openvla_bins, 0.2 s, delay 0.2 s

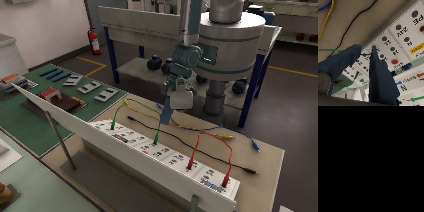R 21 55 741, -28 90 32, -4 32 -95, 26. Camera 1418, -4 -80 -60

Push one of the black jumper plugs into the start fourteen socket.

121 115 140 144 125 105 72
